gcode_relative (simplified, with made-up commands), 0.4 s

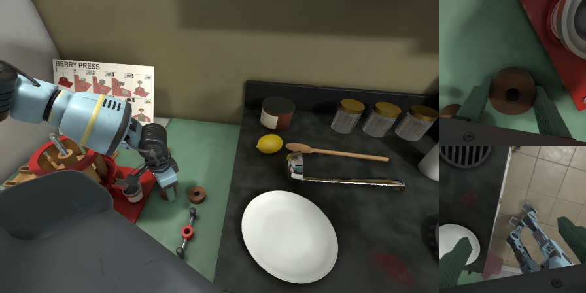R 349 -276 1226, 0 0 -100, -64 -76 -1, 110. L 391 396 817, -1 0 -100, 38 92 0, 52. Base. Head 33 43. Camera 156 45 1372, 61 40 -68, 54 -84 0

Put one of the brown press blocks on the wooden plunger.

T2 G91 G1 X-0.6 Y0.9 Z13.9 A0.0 B0.0 C0.0 S41.8
